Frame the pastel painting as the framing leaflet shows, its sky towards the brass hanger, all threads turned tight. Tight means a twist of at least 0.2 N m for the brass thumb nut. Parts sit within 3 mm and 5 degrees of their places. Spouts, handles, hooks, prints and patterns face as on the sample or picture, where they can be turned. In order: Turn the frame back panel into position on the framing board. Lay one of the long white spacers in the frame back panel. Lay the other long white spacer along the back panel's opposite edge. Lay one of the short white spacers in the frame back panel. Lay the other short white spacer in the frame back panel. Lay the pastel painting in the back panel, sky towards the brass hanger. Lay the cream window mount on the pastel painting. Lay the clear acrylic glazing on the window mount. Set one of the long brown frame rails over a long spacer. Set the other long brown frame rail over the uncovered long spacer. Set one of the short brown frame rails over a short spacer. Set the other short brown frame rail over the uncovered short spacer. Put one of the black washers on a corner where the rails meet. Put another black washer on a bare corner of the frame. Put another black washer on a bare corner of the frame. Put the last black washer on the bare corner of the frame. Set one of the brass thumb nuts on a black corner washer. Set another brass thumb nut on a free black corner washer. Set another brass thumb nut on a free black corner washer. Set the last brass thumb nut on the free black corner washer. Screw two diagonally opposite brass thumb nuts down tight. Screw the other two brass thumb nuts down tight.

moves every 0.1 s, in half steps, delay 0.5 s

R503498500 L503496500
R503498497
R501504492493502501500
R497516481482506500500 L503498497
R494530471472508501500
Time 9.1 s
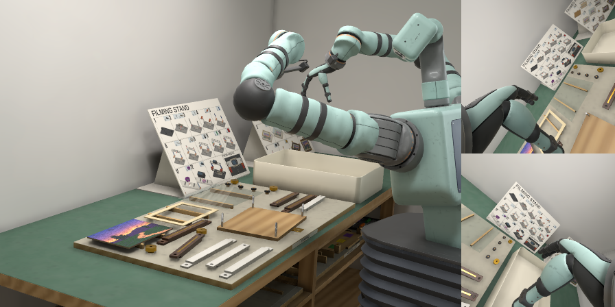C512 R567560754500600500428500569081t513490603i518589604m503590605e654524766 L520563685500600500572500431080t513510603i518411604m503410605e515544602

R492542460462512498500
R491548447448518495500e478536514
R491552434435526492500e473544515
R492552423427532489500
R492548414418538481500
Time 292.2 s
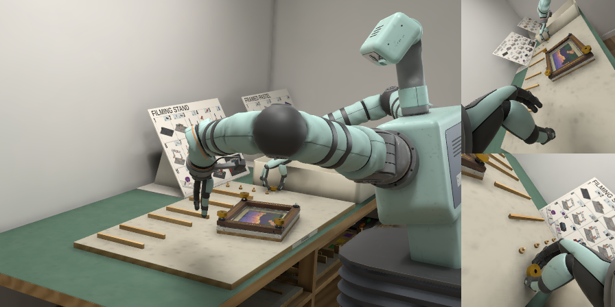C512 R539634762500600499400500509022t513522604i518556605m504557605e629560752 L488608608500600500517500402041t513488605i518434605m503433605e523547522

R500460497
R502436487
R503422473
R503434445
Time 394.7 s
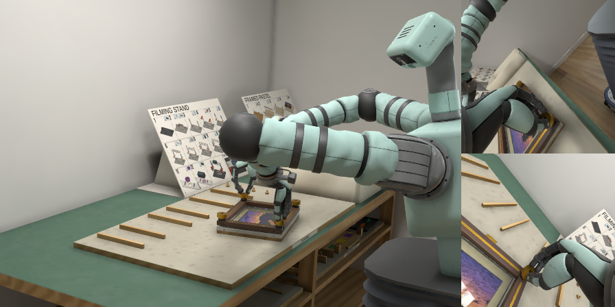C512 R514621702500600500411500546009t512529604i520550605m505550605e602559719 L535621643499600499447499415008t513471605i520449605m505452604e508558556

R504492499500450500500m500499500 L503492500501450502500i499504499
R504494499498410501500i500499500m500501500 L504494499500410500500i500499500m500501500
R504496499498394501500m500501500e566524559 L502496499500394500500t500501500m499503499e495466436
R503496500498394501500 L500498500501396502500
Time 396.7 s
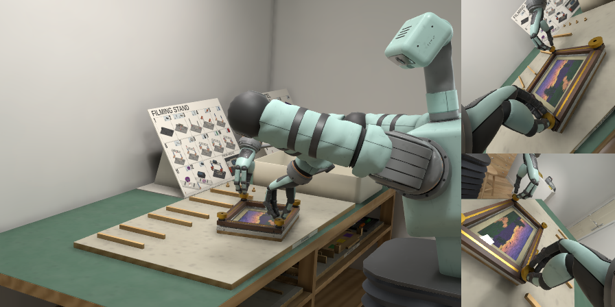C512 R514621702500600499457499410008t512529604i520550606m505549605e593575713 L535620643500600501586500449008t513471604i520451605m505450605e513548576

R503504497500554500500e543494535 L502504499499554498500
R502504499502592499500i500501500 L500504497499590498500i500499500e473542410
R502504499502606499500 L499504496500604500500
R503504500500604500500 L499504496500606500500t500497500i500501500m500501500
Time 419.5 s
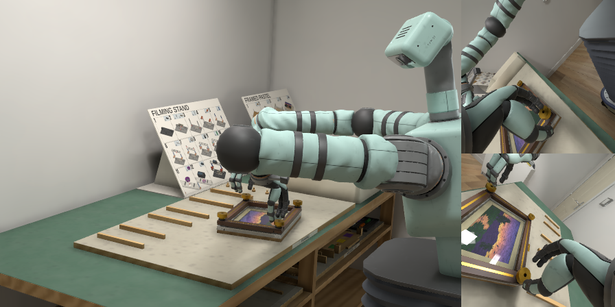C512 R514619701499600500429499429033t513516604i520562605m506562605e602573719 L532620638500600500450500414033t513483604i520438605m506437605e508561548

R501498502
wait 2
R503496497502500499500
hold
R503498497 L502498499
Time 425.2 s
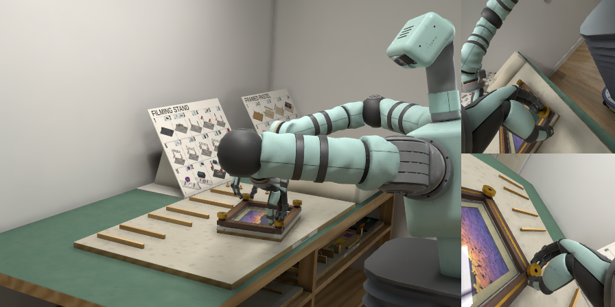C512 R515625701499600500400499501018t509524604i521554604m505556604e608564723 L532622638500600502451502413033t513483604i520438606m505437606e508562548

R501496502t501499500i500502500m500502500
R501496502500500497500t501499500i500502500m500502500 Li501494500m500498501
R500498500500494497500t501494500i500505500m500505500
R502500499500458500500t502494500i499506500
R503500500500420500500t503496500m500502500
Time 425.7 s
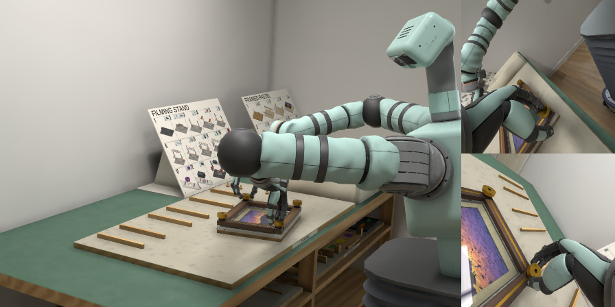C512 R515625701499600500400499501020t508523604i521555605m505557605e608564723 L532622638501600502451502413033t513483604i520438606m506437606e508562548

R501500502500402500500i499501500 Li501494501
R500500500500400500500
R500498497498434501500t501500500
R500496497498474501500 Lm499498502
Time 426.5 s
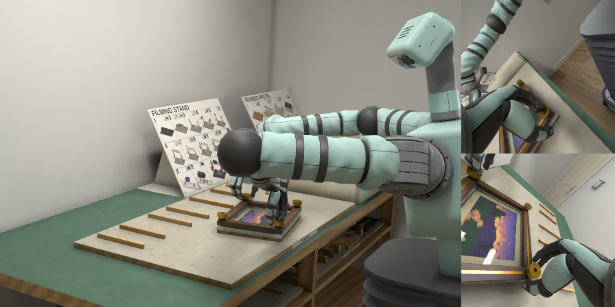C512 R516625702501600501422501438033t512517604i520562605m505562605e604573721 L532622638500600501451501413032t513483604i520438605m506438605e508562548

R500500500
R500502500
Lm500498502
hold
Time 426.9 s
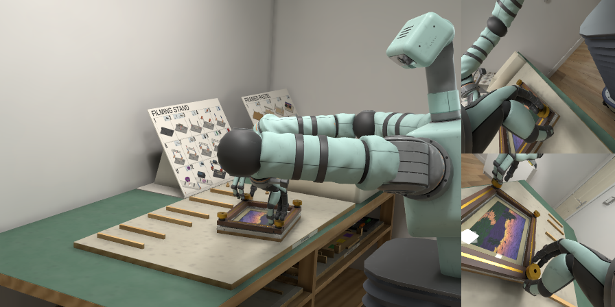C512 R515625702500600500430500429033t512517604i520562606m505562605e602575719 L532622638500600501450501413033t513483604i520438605m505438605e508562548

hold
Rt501504501i500494500m500496501
Rt501510501m501490501 Li501493502
Rt501510500i500493499m501490500
Rt500505500i500493500m500494500
Rt500506498i500496499m499496498 Lm500498502
Rt502519493i499491497m499490495
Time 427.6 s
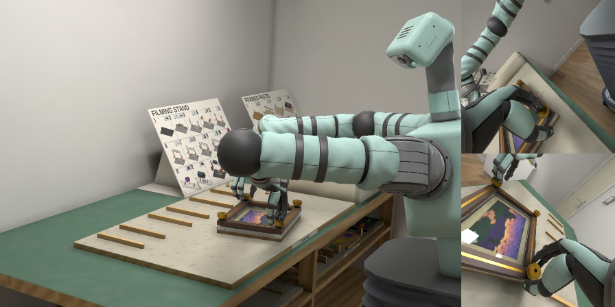C512 R515625702500600500429500429033t512517604i520562606m505562605e602575719 L532622638500600501450501413033t513483604i520438605m505438605e508562548

Rt503529488i498487495m499486493 Li501493500
Rt503524491i498490497m500489495
Rt503525491i498488496m500488495 Lm500498501
Rm500487495
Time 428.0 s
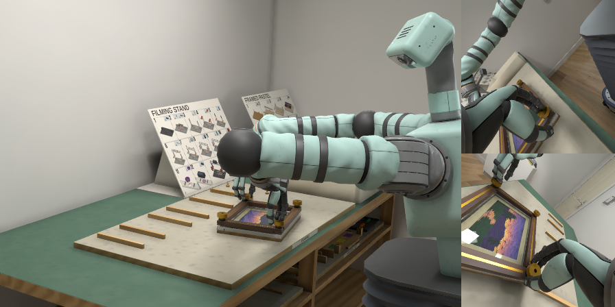C512 R515625701500600500429500429021t513522605i520555606m506556606e602575719 L532622638501600502450502413033t513483604i520438606m505437606e508562548

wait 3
Rt502523492i497489497m500488495
hold
R502496499 Li502493500
hold
Rt503522492i499489496m499489495
Li501494501
R503498500500502500500t503521493i498490497 Lm500498502
R503498500500512500500
R502496499500522500500t503523491i498489496m500488495
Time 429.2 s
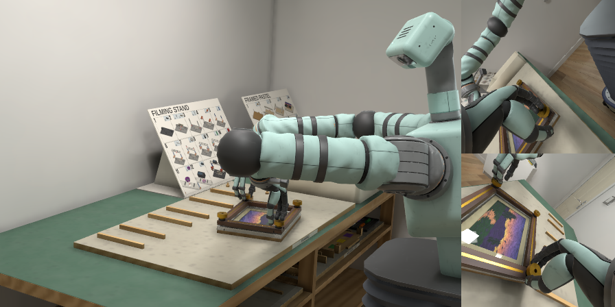C512 R515625702500600500429500429019t513523604i520554606m506555606e602575719 L532622638500600501450501413033t513483604i520437605m505438605e508562548

R500498500500526500500t503522492
R500498500500526500500t505525491i498488496m500487495
R501498502500528500500t506528489i497487496m499485494e508482506 Li500495501
R501498502500528500500t508531486i497486495m499483492
R501498502500528500500t509530487
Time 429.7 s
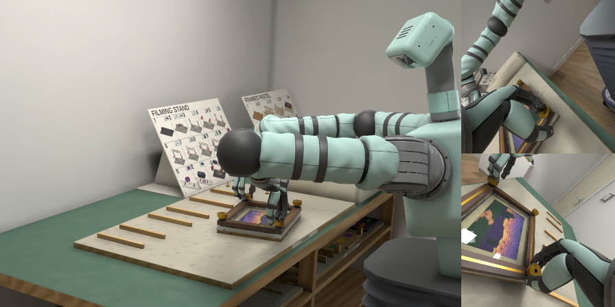C512 R515625701500600500425500434019t512523604i520554606m505555605e603575720 L532622638500600501450501413033t513483604i521437605m505438605e508562548

R500498503500528500500i497487495m498483492
R500498503500528500500t511528488 Li500496501
R500498503500530500500t513527489i497488496m497484493
R498498504502534499500i497489496m499484493
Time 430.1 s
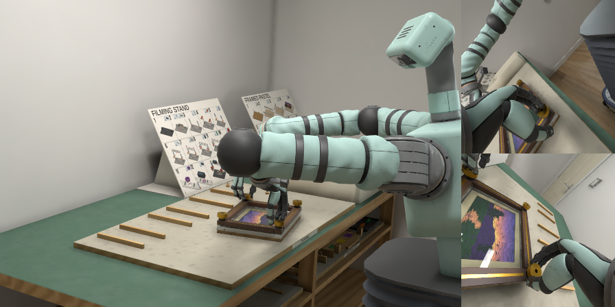C512 R516625701500600500413500450018t509524604i520553605m506556606e606572722 L532622638500600501450501413033t513483604i520437605m505438605e508562548

R498498507502538499500t507526490
R499498508501526502500
R501498510501510502500t496519492i499491497m500483492 Li500498500m501500501
Rt493510496m500491497 Lm501501501
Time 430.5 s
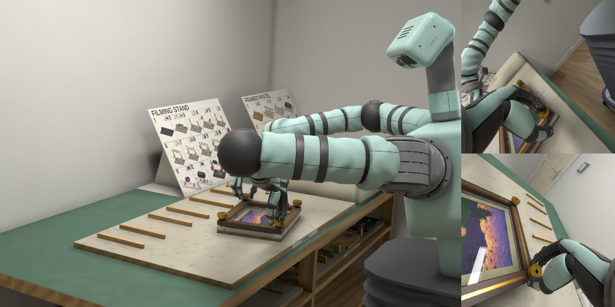C512 R516625701500600500405500469017t511524604i520552605m505556606e608568723 L532622638500600502450502413033t513483604i520437605m505437605e508562548

Rt493506498i500495499m500493498 Li500499500
Rt492504499i500497499m499494498 Lm501501501
Rt495502500i500497499m500495498
Rt494497501i500501500m500499499 Li500500501m501502501
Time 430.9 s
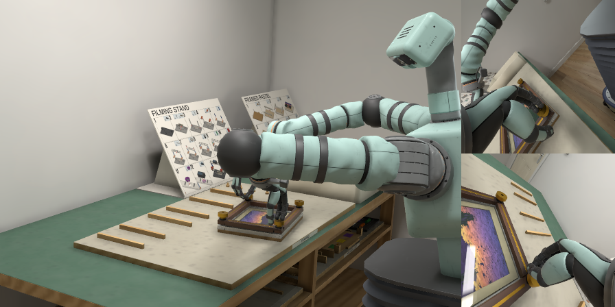C512 R515625701500600500401500489000t523539600i518546603m505549603e608564723 L532622638501600502451502413035t513483604i520436606m505436606e508563548

R504496507t492487503i501509501m500507500
Rt491479504i501515502m500513501
R502496506t490479503 Lm501502501
Rt489480502 Li499500500
R502500506502494499500t488483501i500503500 Lm501503501
R502502506500462497500t487486500 Li499501499
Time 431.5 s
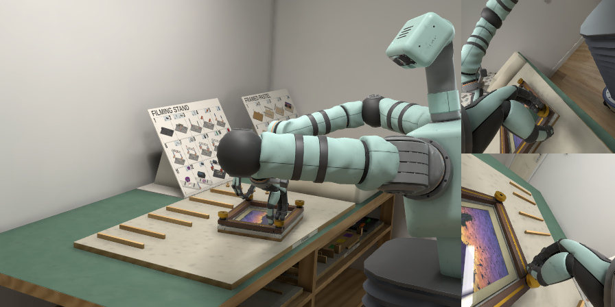C512 R515625701500600500401500489000t523538601i519547604m505549604e608564723 L532622638501600502451502413034t513483604i520436606m505437605e508562548

R502502506500428497500t485488500
R501502510500412500500t484489500 Li499502499m500504500
R502500514500414503500t483488500
R503500513500444503500t480489500 Li500501500m501505500
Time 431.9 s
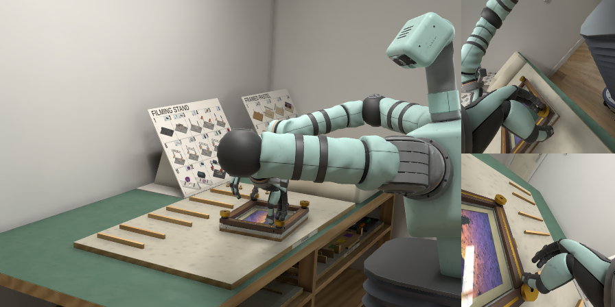C512 R515624701500600500401500489028t520521604i520561606m505561605e608564723 L532622638501600502451502413034t513483604i520436606m506436606e508562548

R502502511t478489500 Lm501506501
Rt475488500 Li501501501
Rt473487499 Lm501507501
Rt478494500i500496500m500497500 Lm502508500
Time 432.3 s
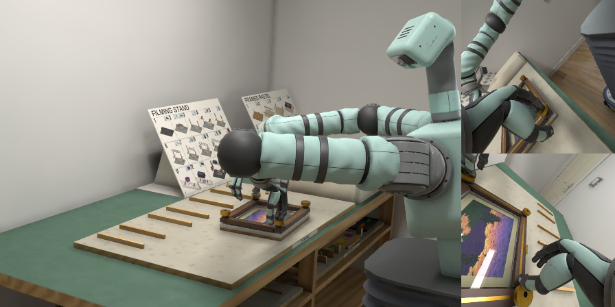C512 R515624700501600500418501442031t524517604i520561606m505561605e605570721 L532622638500600502451502413034t513483604i519437605m505436605e508563548

R499502514t486504501i500494500m500492500
Rt488508501i500494500m500495500 Lm502508500
Rt488505501i500494500m500495500 Lm501507500
Rt492501501i500495500m500495500 L500516494496502501500i501501500
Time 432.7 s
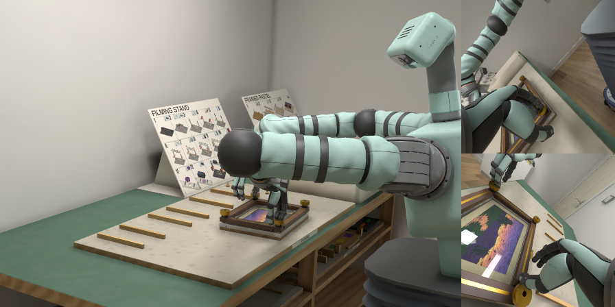C512 R516624700500600500428500431030t524519604i520561606m505561605e603574720 L532622638500600502451502413034t513483604i520438605m505435605e508563549

Rt497500499i499496499m500497499 Lm500504500
Rt500509497i499493498m500493498
Rt499497501i500499500m500499500
Li500499500m499503500
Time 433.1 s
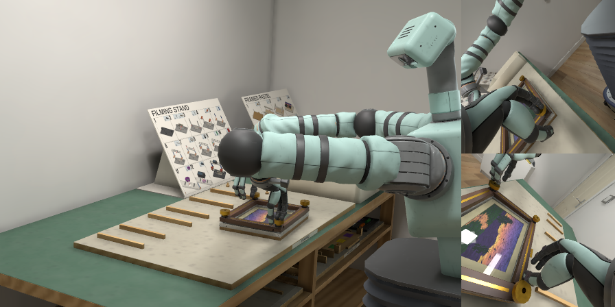C512 R516624701500600500428500431014t518529604i520556606m505556605e603574720 L532622639500600502451502413032t513483604i520438606m506439605e508563549

Lm499502500
hold
Rt499496500 L500498497500500500500m499502500
hold
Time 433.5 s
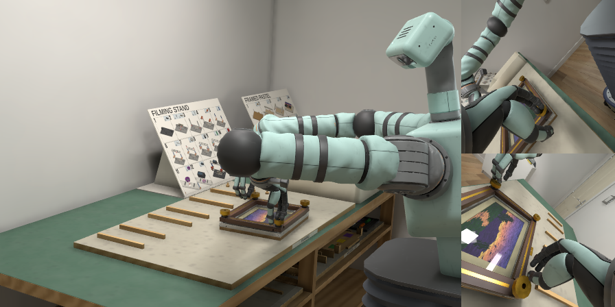C512 R516625702500600500429500430004t514533603i519549604m505550604e603574720 L532622639500600502450502413031t513483604i520439605m507440605e508563548

Rt499496500 Lm499500500
Lm500498500
Rt500497501 Lm500497500
L503496500500500500500
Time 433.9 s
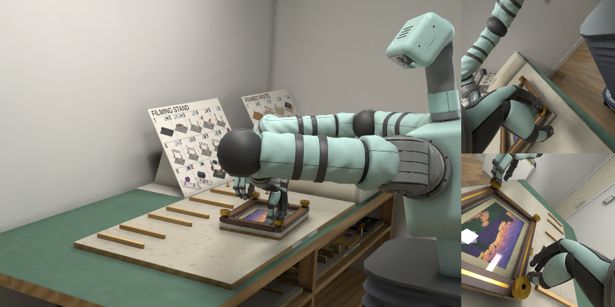C512 R515625702500600500429500430008t513530604i520551605m505551605e603574720 L532622639500600502450502413032t513483604i520438605m506439605e508563548

Rt500496501 Li500501500
L502498499
hold
Rt501493501i500503500m500503500 Lt500502500i500498500m500498500
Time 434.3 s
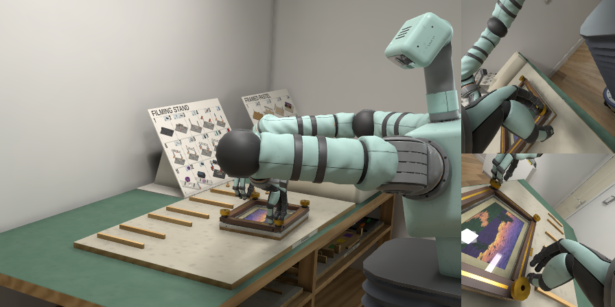C512 R515625701500600500429500430010t512528604i520551605m505551605e603574720 L532622638501600502450502413032t513483604i520437605m505440605e508563548

Rt501486501i500509500m500509500
Rt501480500i500512500m500512500
Rt500480499
Rt500484499
Rt499489499
Rt499494500
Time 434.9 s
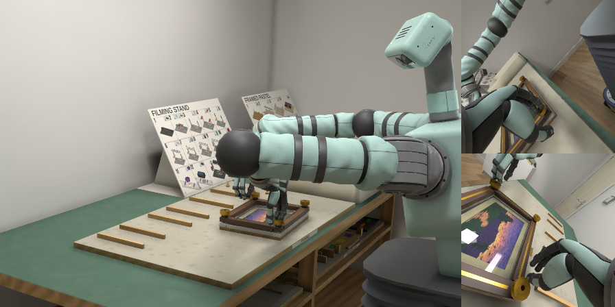C512 R515625701500600500429500430011t512528604i520551605m505552605e603574720 L532622638501600502450502413033t513483604i520438605m505438605e508562548

Rt499498500
Rt499499500
Rt499501500
R503496500t500502500
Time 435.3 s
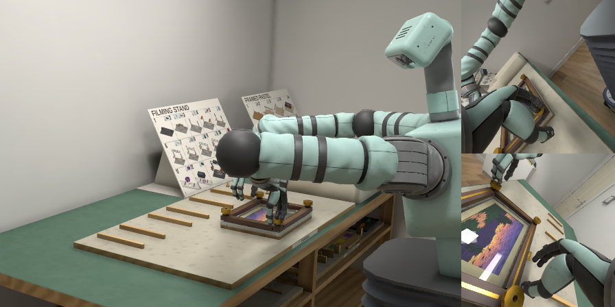C512 R515625702500600500429500430040t514510604i520563605m505563605e603574720 L532622638501600502450502413036t513485604i520436605m505436605e508562548

R502486499t500504501 L503494497496500501500
R502474499t500505501 L503490495
R503468497t500505500 L502482496
R503470497t500504500 L503476497498500501500
R503482497 L503482497
R502492499 L502492499
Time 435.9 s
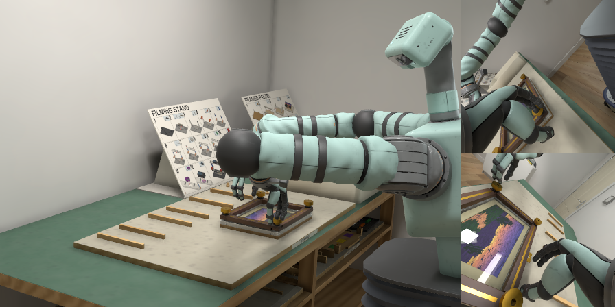C512 R515625702500600500429500430042t512508604i520563605m505563605e603574720 L532622639501600502450502413036t513485604i520436605m505436605e508563548

hold
hold
hold
hold
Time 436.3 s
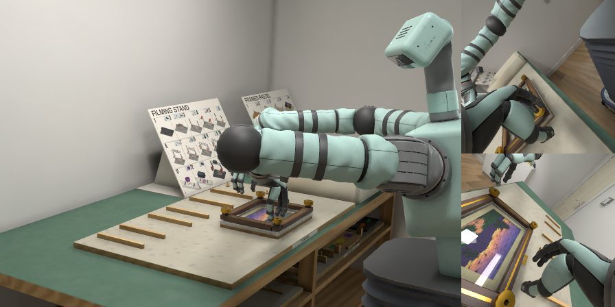C512 R515619702500600500429500430037t513514605i520563605m505563605e603571720 L532618638500600500450500413036t513485604i520436605m505436605e508560548

hold
hold
R503496497
hold
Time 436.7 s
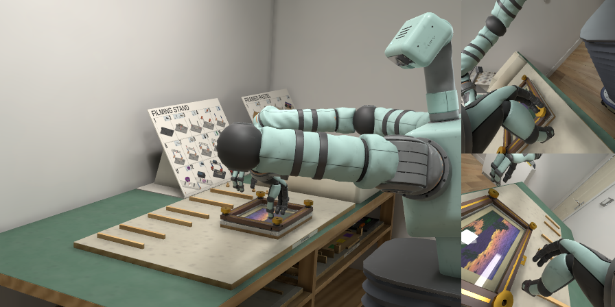C512 R515619702500600500429500430036t513515605i520563605m505563605e603571720 L532618638500600500450500413036t513485604i520436605m505436605e508560548

hold
R514498507500502500500i500499500 L501500504500506500500t500499500i500502500m500502500
R526498515500504500500t500505499i500497499m500498499 L499502511500512500500t500495500
R538500523500508500500t500502500i500499500m500499500 L499504517500516500500t500499500
R543500526500510500500t500506500i500497500m500497500 L497506518500518500500t500494500i500503500m500502500
R538498526500508500500t500499500i500501500m500500501 L497504515500516500500t500501500i499500500m501500500
R530498519500506500500 L499502511501514502500i500499500m500499500
R515498508m500501500 L500500506i500499500m500499500
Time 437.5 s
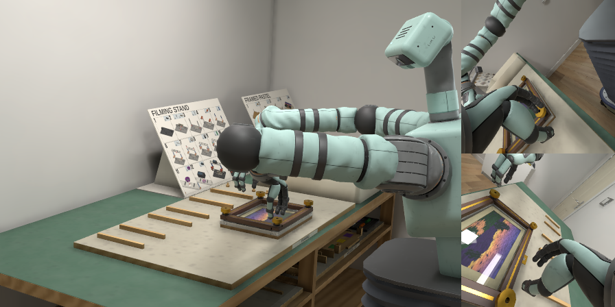C512 R517619703500600500428500430036t513515605i520563605m505563605e604571721 L532618639500600500448500415035t513485604i520437605m505437605e508560549

hold
hold
hold
L502498499
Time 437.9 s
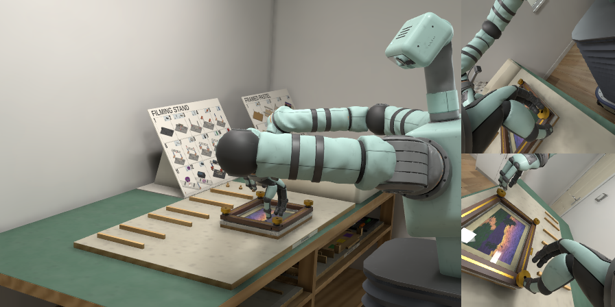C512 R525619708500600500424500435030t513518604i520561605m505562605e613570725 L531620642500600499437500422030t513481604i520439605m506438605e507564554

hold
hold
R502502499 L502502499
R503510500 L500508500
R503516500 L500512500
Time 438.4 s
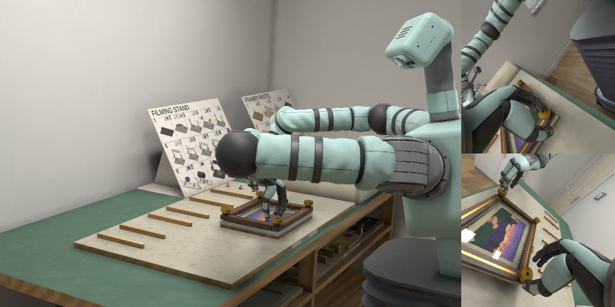C512 R526619709500600500423500436033t513516604i520562605m505562605e615570726 L531620643499600500436500423033t513483604i520438605m505438605e507564555

R502518499 L502512499
R502514496 L500512497
R500512497 L500514497
L500514497i500499501
Li500498501m500499501
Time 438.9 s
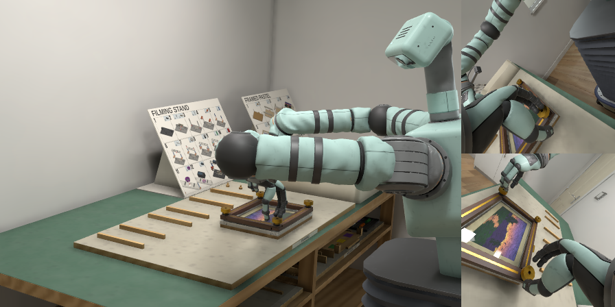C512 R526621709500600500423500436033t513516604i520562605m505562605e615571726 L530621643499600500436500423033t513483604i520438605m505438605e507565556

hold
Lm500498501
hold
Li501497501
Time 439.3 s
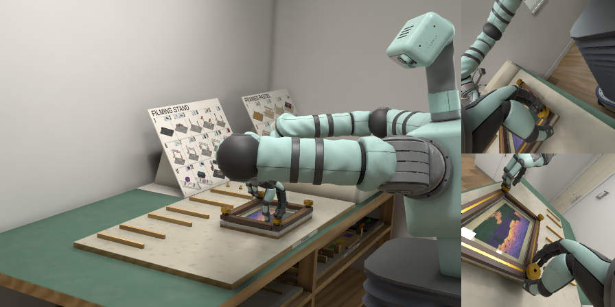C512 R526625709500600500424500436033t513516604i520562605m505562605e615573726 L531622644500600501436501423031t513483604i520439605m505439605e507566555

hold
R497498500 Li501496501m501497501
hold
Lm500497502
R502496499
Li500496502
Rt500505500i500495500m500495500
Rt500511500i500490500m500489500 Lm500497502
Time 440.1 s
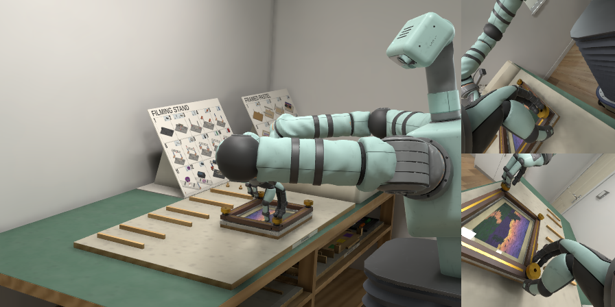C512 R526625709500600500423500436033t513516604i520562605m505562605e614573726 L531622644500600501436501423031t513483604i520439605m505439605e507567555

Rt500503500i500497500m500498500 Li500495501
Rt501513497i499495499m500495498
Rt502524491i498491497m499490495 Lm500497501
Rt504532486i498486495m499485493
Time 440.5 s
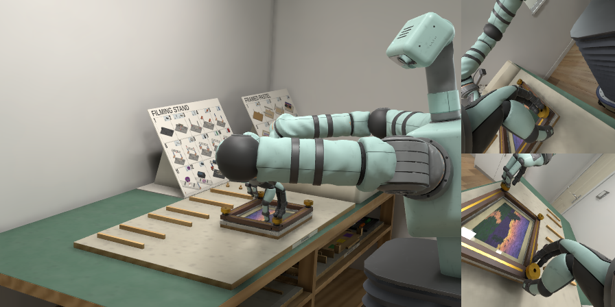C512 R526625709500600500423500436033t513516604i520562605m505562605e615573726 L530622644500600501436501423032t513483604i520439605m505438605e507567555

Li501494500m500496501
Rt503531486i498484495m500485494
hold
hold
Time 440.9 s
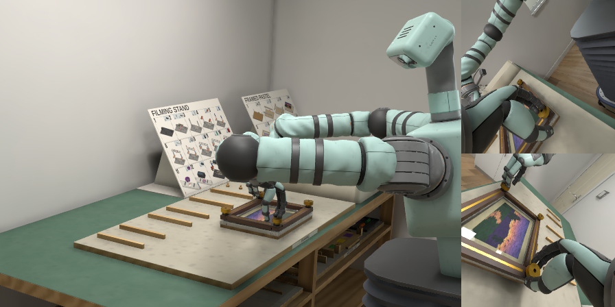C512 R526625709500600500423500436021t513522604i520556605m505557605e615573726 L530622644500600501436501423032t513483604i520439606m505438606e507566555

Li501494501
R499498498500506500500
R499498498500518500500e505488503
R500498500500526500500
R500498500500528500500
R500498500500526500500 Li501494501
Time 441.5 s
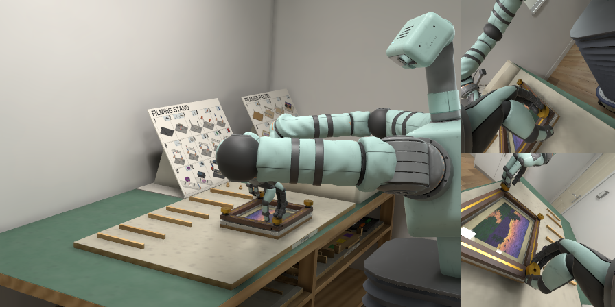C512 R526625709500600500423500436019t514524604i519555605m505555604e615573726 L530622644500600501436501423032t513483604i520438605m505438605e507567555

R500498500500526500500 Li501494501
R498498501500528500500 Lm501496502
R498498501500528500500
R498498501500528500500
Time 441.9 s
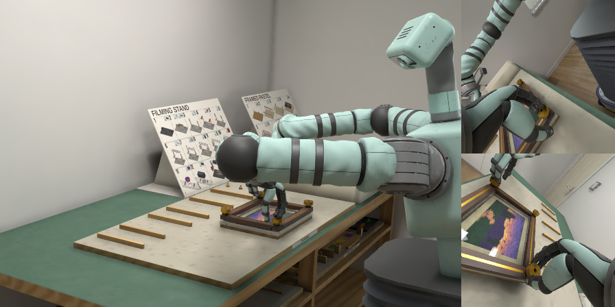C512 R526625709500600500415500447018t512524604i520555605m506555605e616571727 L530622643500600501436501423032t513483604i520438605m505438605e507567555

R498500501500528500500t510531486i498487495
R500500503500530500500
R500498503500532500500t513531486 Lm500497502
R500498503502536499500
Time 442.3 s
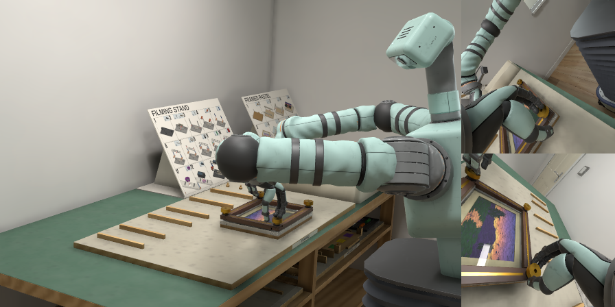C512 R526625709500600500406500465018t508524604i520554605m506555605e618568727 L530622643500600501436501423033t513483604i520438605m505438605e507567555

R500500503502540499500t516531486m498484493 Li500494502
R500500500500532500500e492490497
R500498497
R500498497500504500500t517529486i496485494m500488494 Li500493501
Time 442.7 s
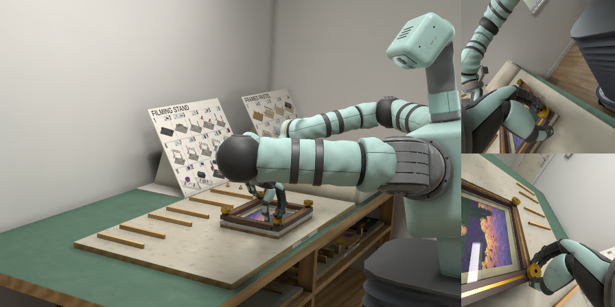C512 R526625709500600500401500486017t505525603i521553604m506556605e619565728 L530622643500600501436501423033t513483604i520438605m506437605e507567555

hold
hold
Rt510515496i498492498m500494498 Li500492500m500496501
R499496496t499500500i501499500m499500500
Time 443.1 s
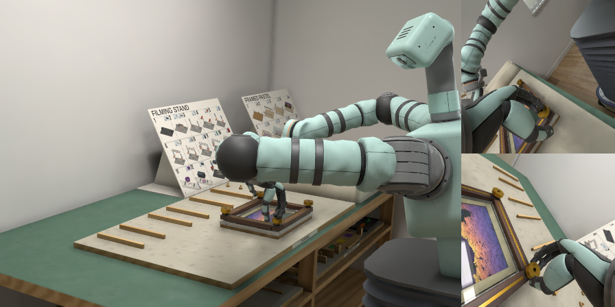C512 R526625710500600500400500510015t505526603i521555605m504554604e618562727 L530622644500600501436501423032t513483604i520439606m505438606e507567555

Rt499499500i501500500m499501500
R500496494t500499500i501501500m500502500
Rt501499500i500502500m500502500
R502498499502494499500t501498500i500503500m500503500
R502500499500460497500t505493500i500505500m500507500
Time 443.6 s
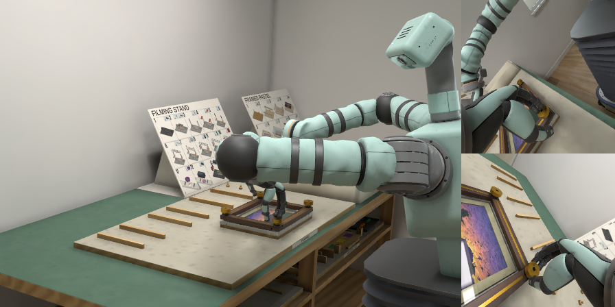C512 R526625710499600500401499510016t506526603i520556605m505553604e618562727 L530622644500600501436501423032t513483604i520439606m505438605e507567555

R500500500500424497500t508492501i499503500m501507500e501534502
R500498503500406500500t507495501i499502500m501504500 Li501493500
R501500502498400501500m501500501
R499498498497430503500
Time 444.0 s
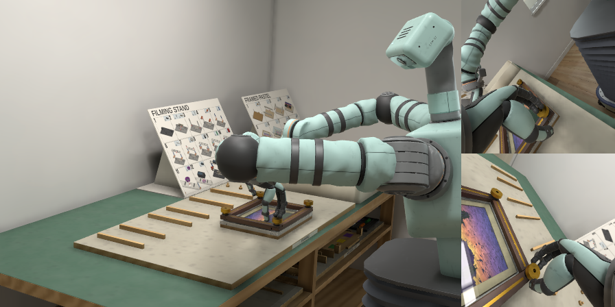C512 R526625709500600500400500510021t504523603i521557605m504557605e618562727 L530622643500600501436501423033t513483604i520438605m505437605e507567555

R500498497498470501500t501501500 Li501493501
Lm500497502
hold
hold
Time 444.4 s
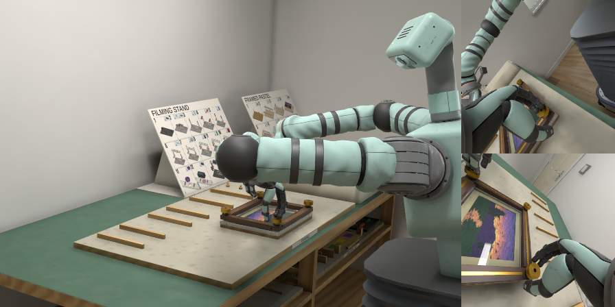C512 R526625710501600501411501455033t511516604i520561605m505563605e618568727 L530622643500600501436501423033t513483604i520438605m505437605e507567555

R500498500
hold
R500500500 Li501493502m500498502
hold
R501500502
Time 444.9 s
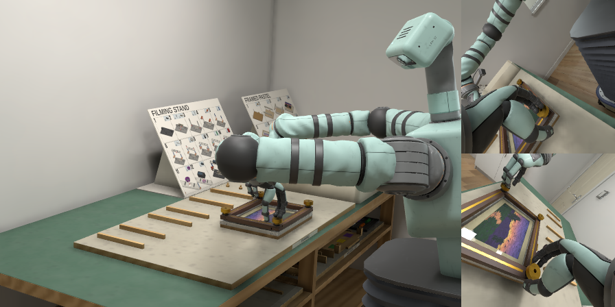C512 R526625709500600500424500436032t512517604i520561605m505562606e614573726 L530622643500600501436501423033t513483604i520438605m505437605e507567555

Li501493501
hold
R500498500t500504500i500496500m500495499
Rt500509500i500490500m500494499
Rt500510500m500494500
Rt500504500i500495500m500495500
Ri499498499m500499499 Li501493500
Rt502516495i498492497m500493497
